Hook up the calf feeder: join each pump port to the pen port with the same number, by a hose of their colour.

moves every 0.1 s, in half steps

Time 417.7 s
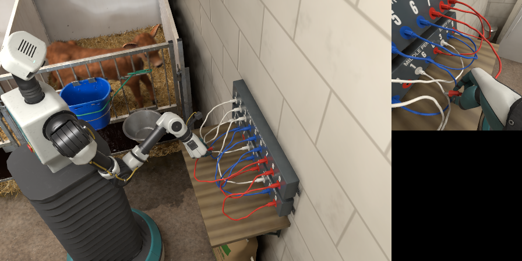C548 R502808498540578548541531415002t511536624i516559626m507545563r490543555l478542551e409799464

hold
hold
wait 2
R496496498
hold
hold
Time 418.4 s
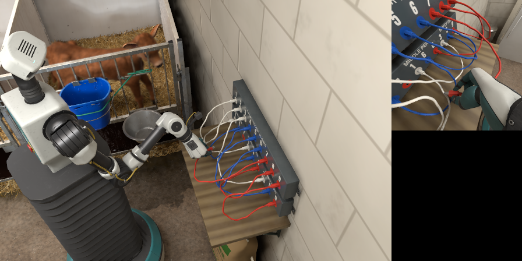C548 R502808498540578548542531415002t511536624i516559626m507545563r490543555l478542551e409799464

hold
R518498509502506498500t503514495i502486495
R539500518502512498500t503512496i502487496
R549502525500516500500i502489496
R547504524500518500500t503511497
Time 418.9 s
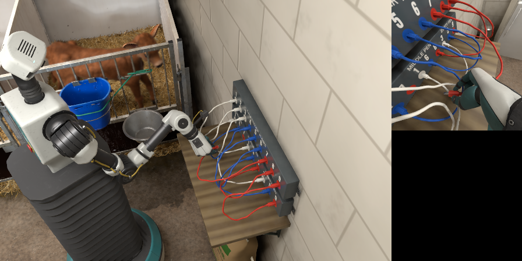C548 R509808501544577546536532412002t511536624i516560626m507545563r490543555l478542551e414797467

R541506526500518500500t502510497i501490497
R536506530502518498500
R530508538502518498500t504509497r500500501
R526512547502518500500i501490497l500500501
R521514551500520500500
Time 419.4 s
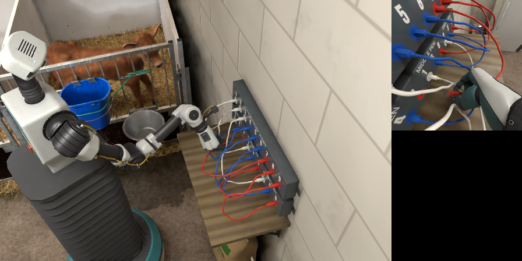C548 R519812510551577539520533408002t512536624i516560626m507545563r490543556l478542551e422790476

R523514549500520500500t504508498m500499501
R528512540502518498500l501499500
R534508530502516498500t504509498
R541506522502516500500t503511497i501488496
R543504516500514500500t503512496i501487495m500501499
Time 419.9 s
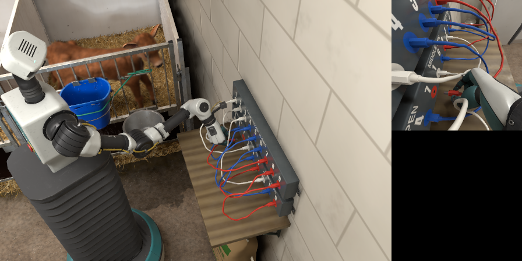C548 R528815518557576531506534406002t513536624i516560626m507544564r490543556l478541551e431779486

R530500510t503514496i502485495l500501500
Rt504515495i503484494r500500499
Rt504517494i503483494
R494494500500500500500
hold
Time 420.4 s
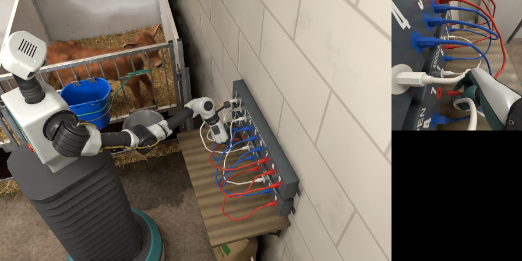C548 R531816519557576530504534406001t513536624i516560626m507545563r490543556l478542551e434775488

hold
hold
R504496502500498496500t504518494i503480493
R510496505502496492500t504519493i503480492
R512496505
R512494505
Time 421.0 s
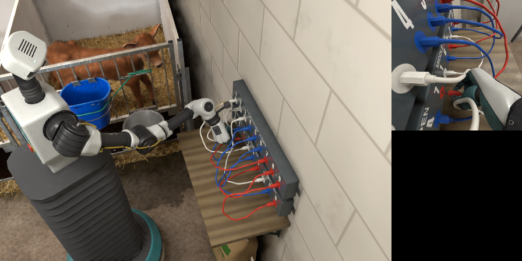C548 R533816520559574532507535406001t512536624i516560626m507545563r490543556l478542551e435775487

R508494502
R504496502
hold
R500494502
hold
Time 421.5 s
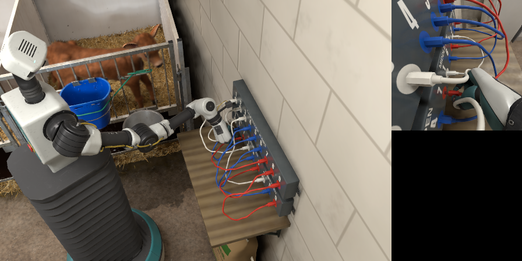C548 R535816520559574532507535406001t512536624i516560626m507545563r490543556l478542551e436773488

hold
hold
R502496502
R506496504
R508496504
R510494507
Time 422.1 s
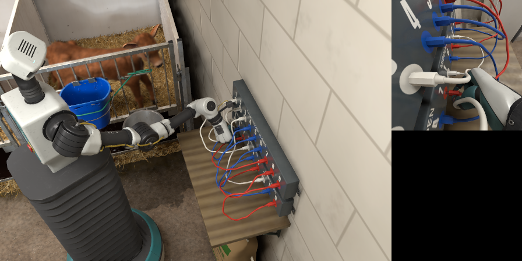C548 R536816520559574531506535406001t512537624i515560626m507545563r490543556l478542551e437771489

R512494509
R513492511
hold
hold
hold
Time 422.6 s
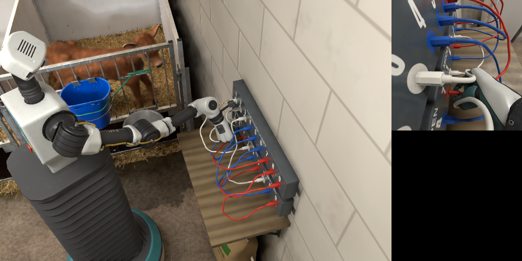C548 R537816521559574531506534406001t511537624i515561626m507545563r490543556l478542551e439769490

R502494504
R500494504
R502496504
R504498506
R504498506
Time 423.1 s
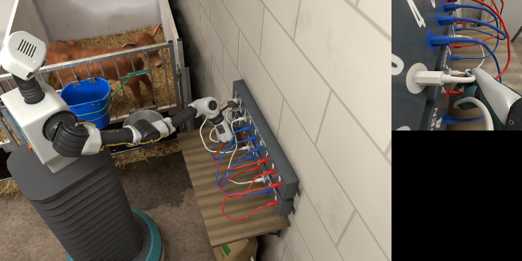C548 R537816521559574531506534406001t512537624i515561626m507545563r490543556l478542551e439769489

R506496506
R506492506
R506488506
R506488504
hold
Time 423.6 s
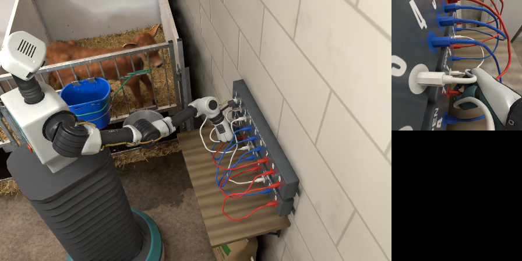C548 R537815521559575531506534406001t511538624i515561626m507545563r490543556l478542551e439769490

R506494504
R506496506
hold
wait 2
R504496506t505515495i503481493m500499501r500500501l500499500
R502496504t505506498i502489497m499499505r500498503l500499501
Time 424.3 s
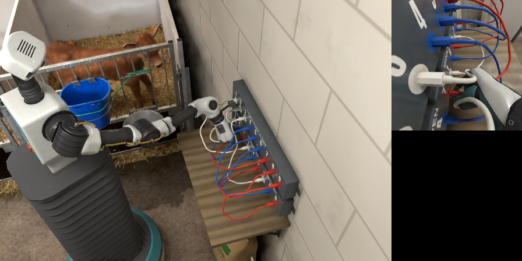C548 R537815521559574531506534406000t511538624i515561626m507545563r490543556l478542551e439768490

Rt504496500i500499499m499499508r500498505l501499504
R502498504500498498500t504493501i500502500m500499509r500498508l501498505
R494498502500492496500t504493501
R482500495500488494500t502494501r500500504l500500502
R474502491502484492500i500500499m500500502r500500502l500500502
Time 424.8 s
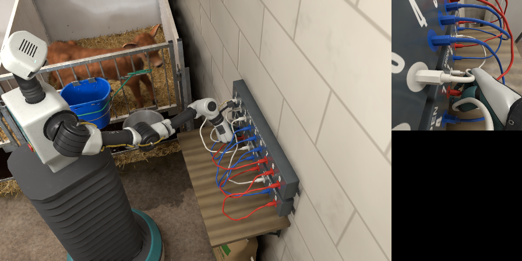C548 R537816521559573534511535407008t516530624i515564626m507543573r490540565l478540557e437773488

R474502491502484492500t500497500
R474504491502484492500t499498500i500499499l500500502
R478502491500486492500t499499500
R484502493500490494500
Rt499500500l501499501
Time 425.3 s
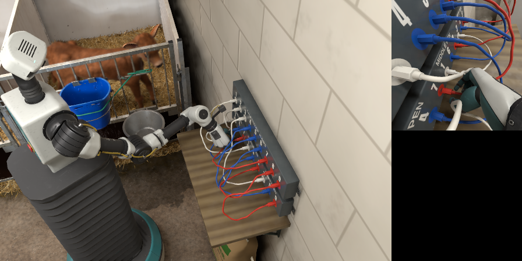C548 R532817519559569542525535410010t515528624i515563625m507543575r490540566l478540559e429784481

hold
Rt500505500i500497500
Rt500505500
Rt500505500i500497501
Rt500503500i500497501
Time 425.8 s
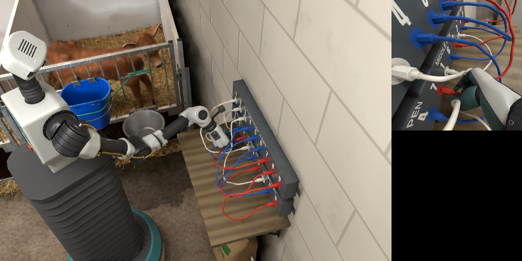C548 R532817519559568543525535410003t515534624i515561625m507543575r490540566l479539560e428784481

Rt501505499i501495499m500500499
Rt501500500i500498499
Rt500499500
R500494502i500499500m499500500
R504494504t500504499i501495499
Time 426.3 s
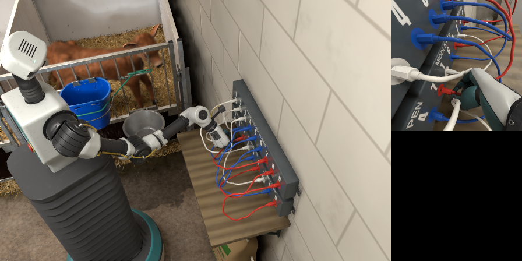C548 R532817519559568543525535410000t515536624i516559625m506543574r490540566l479539560e429784481

R506492504t501512496i502487496m500500498r500500498l500501498
R508490504t502520492i504479491m500500497r500500497l500500497
R510488507t503522491i504478490m500500497r500500497l501500497
R514486509i504478490m500500497r500500497l501500497
R515486513m500500497r500500497
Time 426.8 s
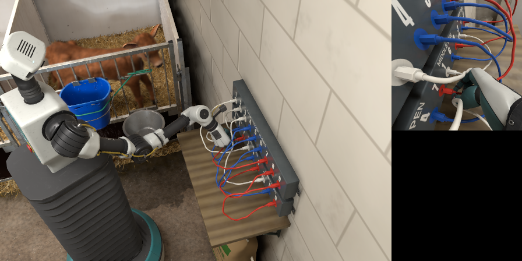C548 R533817519559569542524535409000t514540623i517558625m506544570r490540562l479539556e430782482

R519486515m500500497r500500497l500500498
R523488515m500500497r500500497l500500498
R525488517
R527486517m500500497r500501497l500501498
R529486518
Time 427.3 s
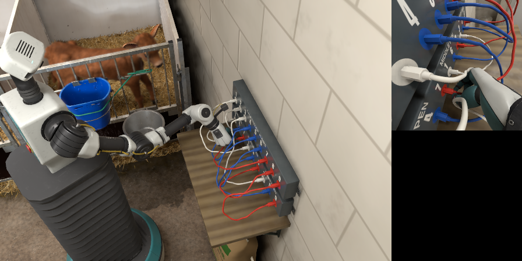C548 R534817520558570542523535409000t514541623i516558625m506544565r491540558l479540553e432780483

Rm500500497
Rm500501498r499501499l500501499
hold
hold
R515488511t504517493i504479491r500501500
R510492509t503506498i502489496m500499504r500500502l501499503
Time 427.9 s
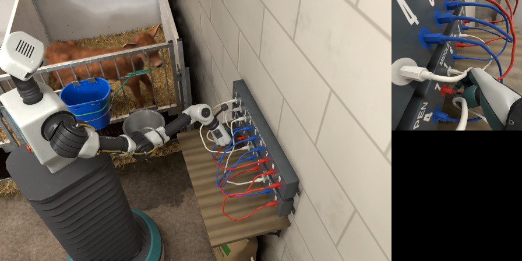C548 R534817520558570542523535409000t515540623i519558626m506545563r490542557l478541551e432780483

R506494504t501493501i499502499m500499509r500499506l501498507
R502492502t500489501i497506500m500500508
R490476491t501488501i498507500m500500507
R477458481t500490501m500500503r500500502l500500502
R456454470t500493501i498503500r500500502l500500502
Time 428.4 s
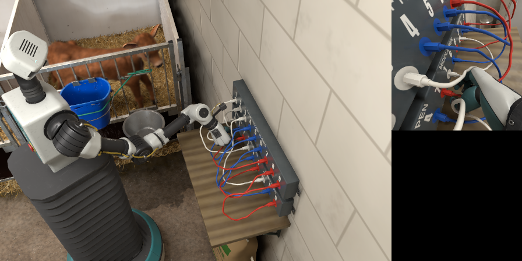C548 R532812518559568543525535410012t515528624i515566625m506544574r490540564l479539559e429783481

R440460465r500500502
R432468458504502498500r500500502
R434474454506504496500
R436476451510504495500t501499500i500499500
R439476449514504495500t501500500
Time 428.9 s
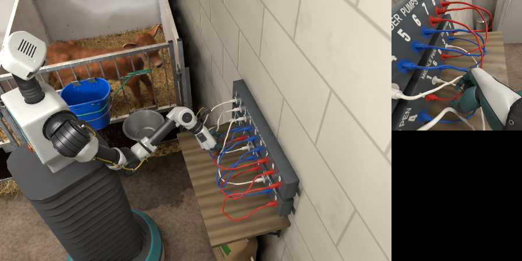C548 R518806508561565545524538411014t515526625i515566625m506544574r490540566l479539560e417794473

R441468449520502499500t501501500i500499500
R442464453522500505500i500499500
R462474470516498507500t500502500
R483488489t500502500
hold
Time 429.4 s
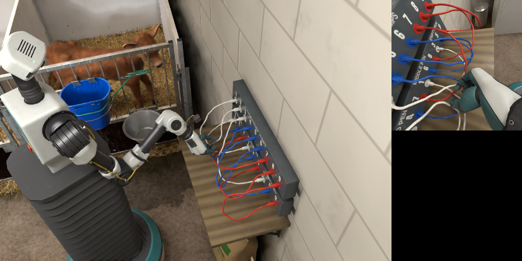C548 R507800499560559553523551417011t516528625i515565625m506544574r490540566l479539560e410799464

hold
hold
hold
hold
hold
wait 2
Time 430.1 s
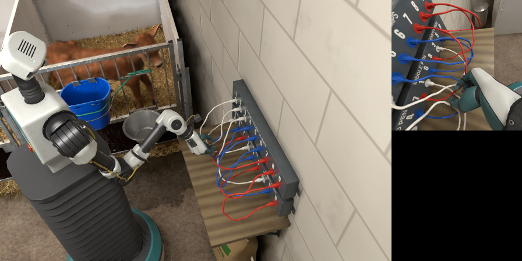C548 R507800499560560553523551417011t516528625i515565625m506544574r490540566l479539560e410799465

R484474493504502498500
R473448485506504496500
R471426484506506492500
R478420491505506490500
R488418497501506488500
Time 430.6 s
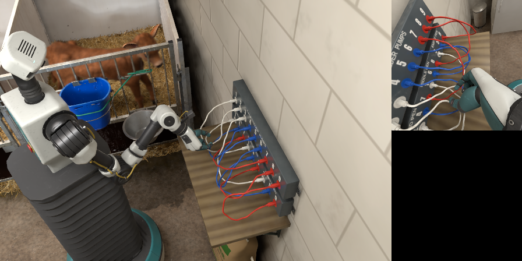C548 R503788497564555553523553418011t516528625i515565625m506544574r490540566l479539560e409798467

R496418502499506488500
R502420504499506490500
R506418506499506490500
R510418505
R512424505
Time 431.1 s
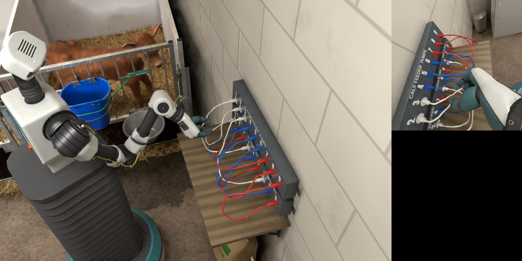C548 R504768497571550550523550417011t516528625i515565625m506544574r490540566l479539560e415792478

R508450502
R502478502
hold
hold
hold
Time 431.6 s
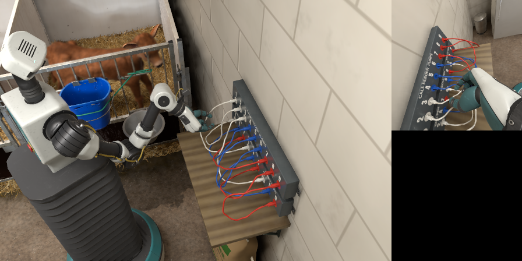C548 R506762498571550550523550417011t516528625i515565625m506544574r490540566l479539560e420789480

hold
hold
hold
hold
hold
